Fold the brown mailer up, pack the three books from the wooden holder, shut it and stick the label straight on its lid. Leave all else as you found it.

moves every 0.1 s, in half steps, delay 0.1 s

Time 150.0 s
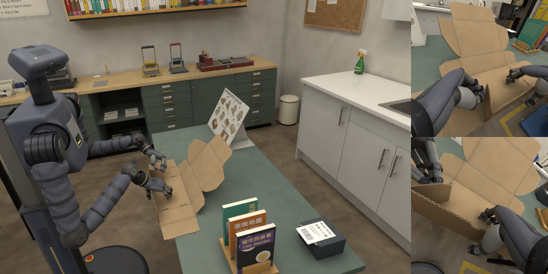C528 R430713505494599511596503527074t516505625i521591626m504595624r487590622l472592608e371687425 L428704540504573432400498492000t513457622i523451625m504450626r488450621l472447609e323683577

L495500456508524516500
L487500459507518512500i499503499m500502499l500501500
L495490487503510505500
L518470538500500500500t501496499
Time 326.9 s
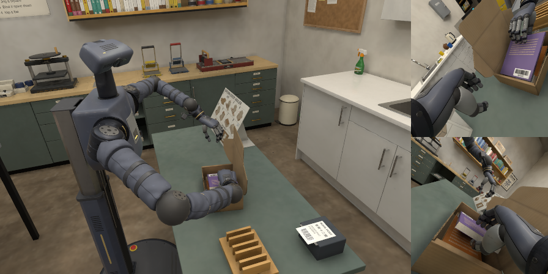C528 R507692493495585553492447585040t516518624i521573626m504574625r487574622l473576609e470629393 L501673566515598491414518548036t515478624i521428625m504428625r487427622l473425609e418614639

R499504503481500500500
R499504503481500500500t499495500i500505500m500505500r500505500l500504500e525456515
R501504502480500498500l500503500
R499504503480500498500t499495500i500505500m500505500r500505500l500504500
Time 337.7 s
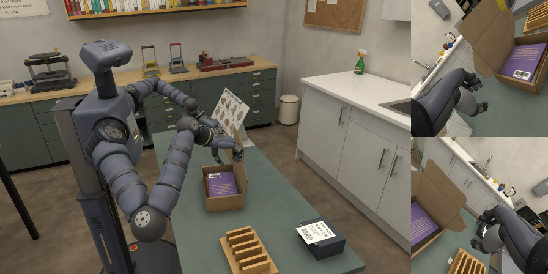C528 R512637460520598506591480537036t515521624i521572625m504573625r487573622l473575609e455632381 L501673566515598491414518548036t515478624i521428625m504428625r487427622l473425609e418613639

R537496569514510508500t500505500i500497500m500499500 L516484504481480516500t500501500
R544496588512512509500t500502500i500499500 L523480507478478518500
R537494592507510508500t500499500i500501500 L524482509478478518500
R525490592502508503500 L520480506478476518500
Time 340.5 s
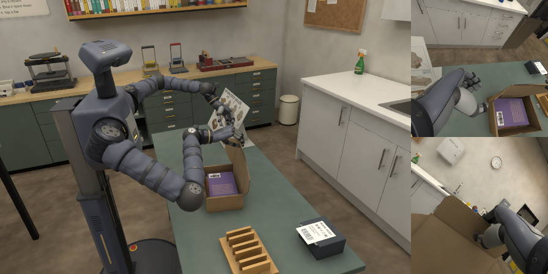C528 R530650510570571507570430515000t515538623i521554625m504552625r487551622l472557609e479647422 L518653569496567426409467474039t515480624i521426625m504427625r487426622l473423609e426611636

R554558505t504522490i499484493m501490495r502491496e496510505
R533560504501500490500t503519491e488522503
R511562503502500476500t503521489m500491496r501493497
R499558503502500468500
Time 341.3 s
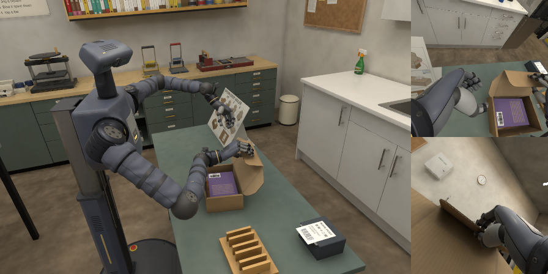C528 R540664510589544509543411512000t516541622i523555625m505555625r487552623l473555609e473656423 L518653569496567426409467474039t515480624i521426625m504427625r487426622l473423609e426611637

Rt501499500i503500500m500499500r500500499l500501500
Rt501497500i503500499m500500499r500500499l500503500
Rt500496500i502501499m501501499r500501499l500504500
Rt500495500i501501499m501502499r500502499l500505500
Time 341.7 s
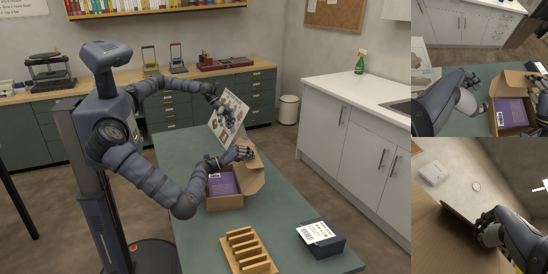C528 R541667510593536509535407512004t516540622i525560626m504558626r487555623l473556609e472657425 L518654569496567426409466474039t515480624i521426625m504427625r487426622l473423609e426611636

Rt499490501i499507499m500509499r500513499l499511500
Rt499490501i496507499m499509498r500513498l499510500
Rt499492501i496506499m499508498r501512499
Rt500496501i495501499r501503500l500503500
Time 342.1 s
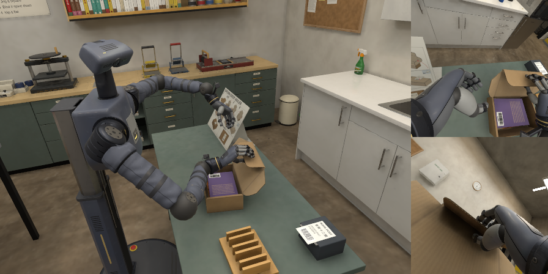C528 R540668510593537509535407512022t515531623i525569625m505568625r487567622l472567609e472658425 L518654569496567426409466474039t515480624i521426625m504427625r487426622l473423609e426611636

R496500498499500503500t500493501i496503500m499506500r501503500l500506500
R469484491503500510500i496502500r500502500
R445468482509500518500t500495500m500504500r500503500l500505500
R444462477514500527500t500497500m500500501
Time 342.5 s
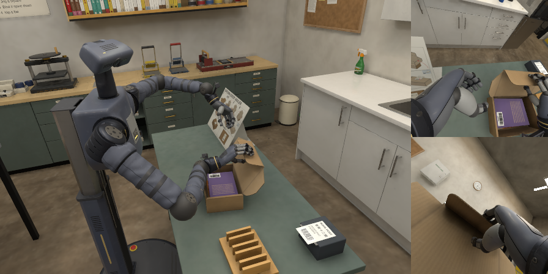C528 R537666510592539510538408511037t515523624i519576625m503576625r488573622l472573609e472658423 L519654569496567426409466474039t515480624i521426625m504427625r487426622l473423609e426611637

R460464475517498532500t500498500i499498499m501498500l500502500e495488468
R472466477518498534500m500497500
R477466477520498533500t500499500i502498500m500498500
R479470477520496533500i503499501
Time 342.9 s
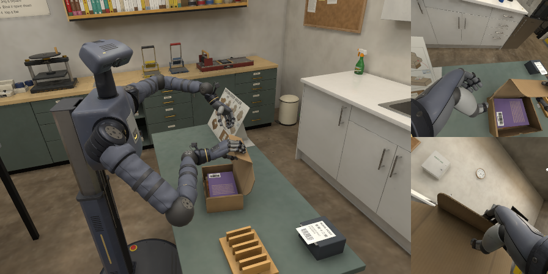C528 R527659506581556517557418502039t515520624i518575624m504575625r488575622l472576609e470656416 L518653569496567426409466474039t515480624i521426625m504427625r487426622l473423609e426611636

R482474474518498534500
R485476474518498534500e501478471
R489480474520496533500
R492482472520496533500
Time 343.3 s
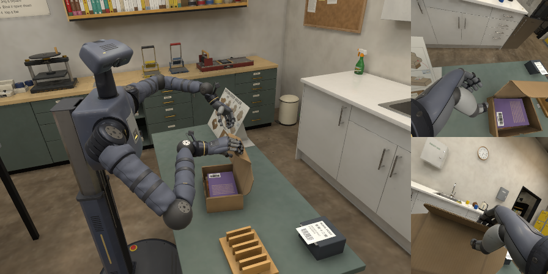C528 R523654501565571527575435493039t515520624i521574625m504574625r488575622l472576609e469653410 L518653569496567426409466474039t515480624i521426625m504427625r487426622l473423609e426611636

R494486471518498534500
R496486470518498534500
R498488469518498534500 L500500500
R501492467518496534500
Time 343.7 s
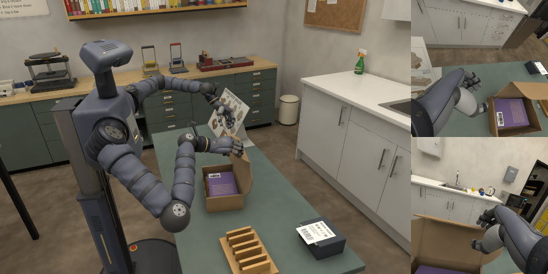C528 R521651495545580539589456487039t515520624i521574625m504574625r488575622l472576609e468648403 L519654569496567426409466474039t515480624i521426625m504427625r487426622l473423609e426611636

R500494465520496533500e482468455
R500494461520498533500
R502494457518498534500r499499500
R504496453518496534500
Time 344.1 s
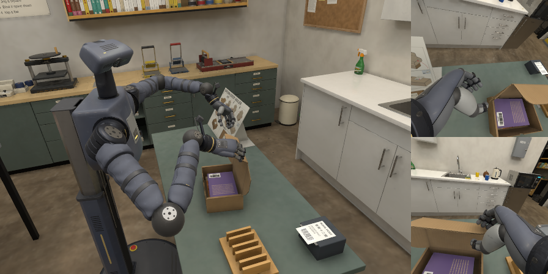C528 R520649488524582551597481485039t515520624i521574625m504574625r488575622l472576609e464642393 L519654569496567426409466474039t515480624i521426625m504427625r487426622l473423609e426611636

R503498447518496534500
R504500441520496533500
R509502434520496533500r501500500
R517510424517498532500
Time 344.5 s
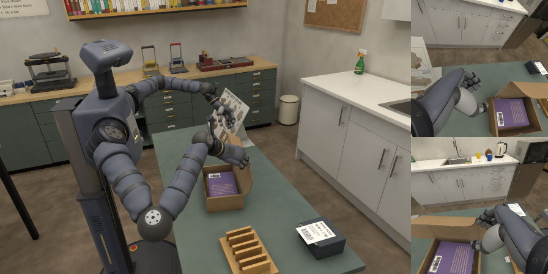C528 R520649478502578563599508487039t515520624i521574625m504574625r487574622l472576609e457635383 L519654569496567426409466474039t515480624i521426625m504427625r487426622l473423609e426611636

R527516414516498530500
R539522409514498524500
R545526415510498517500
R531518446
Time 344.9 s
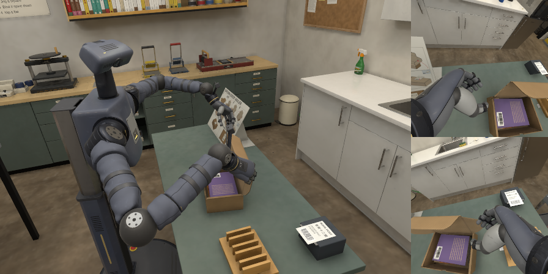C528 R525651460485568571595530490039t515520624i521574625m504574625r488574622l472576609e449630377 L519654569496567426409466474039t515480624i521426625m504427625r487426622l473423609e426611636

R510508482
R500502500500500500500
hold
hold
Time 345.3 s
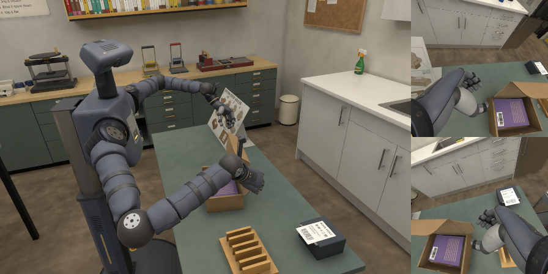C528 R529654453483566573594534492039t515520624i521574625m504574625r488574622l472576609e448630376 L519654569496567426409466474039t515480624i521426625m504427625r487426622l473423609e426611636

R526520524500500488500t500501500 L501508483504486495500
R550542549501500478500t500502500i500498500m500497500r500498500l500498500 L498516466508472490500l500501500
R544558565502502480500t500505500i500497500m500499500e529544536 L499518459511468487500i500501500
R524560567502502487500t500503500m500497500r500497500l500497500e522538533 L502520457510470485500t500498500i500503500m500502500r500502500l500503500
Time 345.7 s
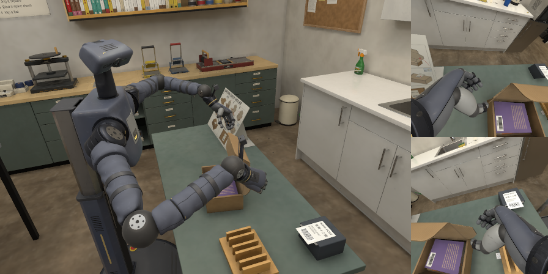C528 R534658458487567573596527492038t515521624i521573625m504573625r488574622l472576609e451635380 L519655566506569428411470464039t515480624i521426625m504427625r487426622l473423609e427611636

R508552560500500493500t500504500i500498500m500499500 L507532446508474486500t500496500i500502500m500501500
R499540545t501509498i500495499m500496499 L512546439505480490500t500498500i500502500m500503500r500503500l500503500
R498522524t500502500i500499500m500499500 L516550446502488496500t500497500m500501500
R498508508t500497500 L517542459t501491498i499505499m500503499
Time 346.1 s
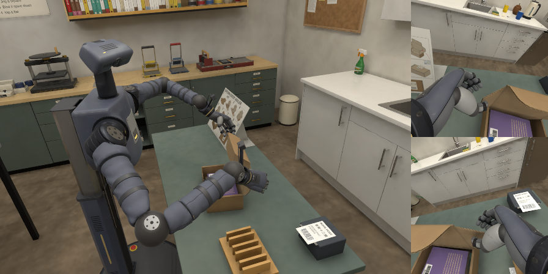C528 R537669471492567574597521492028t515526624i521569625m504571625r488571622l472573609e455642386 L521662555525572435417481447034t515477624i521428625m504428625r487428622l473426609e435616633

Rl500499500 L510524478t500499500i500501500m500501500
Lt500494499i500504500m500503500
L498500501t499504502i500499501m500500501
Rt500503500i500496500m500496500r500496500l500496500 Lt499500501i500502500m500503500r500504500l500504500
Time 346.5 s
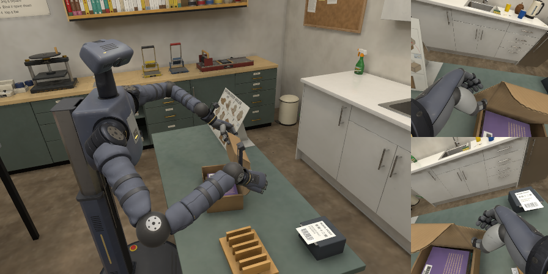C528 R537670472492567574597521492031t515524624i521569625m504570625r488571622l473573609e455643386 L523668549527572436419481445027t516473623i521431625m504431625r487429622l473427609e440621629

Rt500504500i500495500m500495500r500495500l500495500 Lt500498501i500504500m500505500r500505500l500505500
Ri500495500r500495500l500495500 Lt500495500r500505500l500505500
Rt500503500i500495500m500495500r500495500l500495500 Lt500495500i500504500m500505500r500505500l500505500
Rt500503500i500495500m500495500r500495500l500495500 Lt500495500i500504500m500505500r500505500l500504500
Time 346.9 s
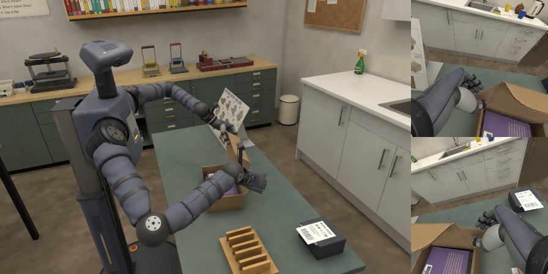C528 R537670472492567574597521492023t515527624i521565625m504566625r488566622l473568609e455643386 L523668550527572436419481445021t515471625i521435625m504435625r487434622l473432609e440621629

Ri500495500m500495500r500495500l500495500 Lt500495500i500504500m500505500r500505500l500504500
Rt500503500i500495500m500495500r500495500l500496500 Lt500495500i500504500m500505500r500505500l500504500
Rt500503500i500495500m500495500r500495500l500496500 Lt500495500i500504500m500505500r500505500l500504500
Rt500504500i500495500m500495500r500495500l500496500 Lt500495500i500504500m500505500r500505500l500504500
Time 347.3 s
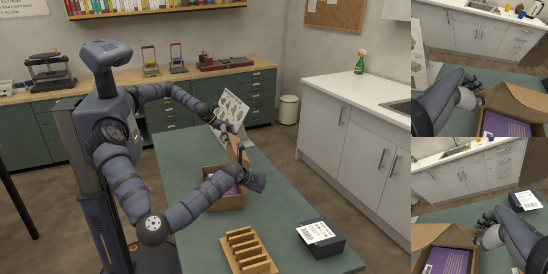C528 R537670472492567574597521492014t515530624i521559626m504560625r488560622l473562609e455643386 L523668550527572436419481445009t515465625i521440625m504441625r487440622l473437609e440621629

Rt500504500i500494500m500495500r500495500l500496500 Lt500495500i500505500m500505500r500505500l500504500
Rt499504500i500495500m500495500r500495500l500496500 Lt499495500i500505500m500505500r500505500l500504500
Rt499504500m500495500r500496500l500496500 Lt499499500i500505500m500501500r500504500l500504500
Rt500502500m500497500r500499500l500496500 Lt500496499i500502500m501502499r500505500l500506500
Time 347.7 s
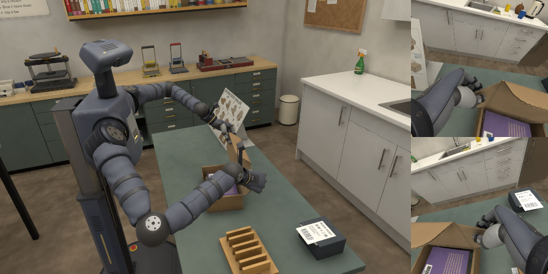C528 R537670472492567574597521492003t515534624i521552626m504553625r488554622l473557609e455643386 L523668550527572436419481445001t515461625i521445626m504446626r487446622l473442609e440620629

Rt501506498i500496498m500499499r500498499l500493500 Lt501488496i500503498m501503498l500506500
Rt501514495i500492497m501498498r500497499 Lt502480493i499507497m501505498r500503499
R501500502t502519493i499490496m501496497r500497498 Lt502476490i499509496m500506497r501504498
Lt502478490
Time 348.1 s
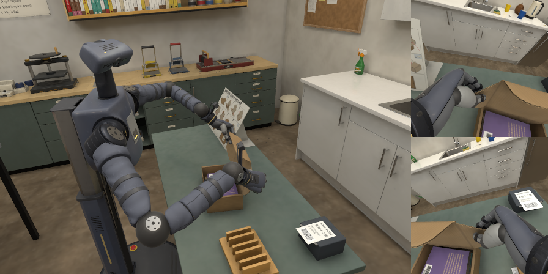C528 R537670472492567574598521492000t515536624i521550625m504552625r488553622l472550609e455643386 L523668549527572436419481445000t516460625i521446625m504447626r487449622l473449609e440620629

Ri499489496m500495498r500497499 Li499510496
R498500501500502500500 Lt501479491
R493498500497512499500t502518493 L499502503500502500500
R487498501496520500500r501497499
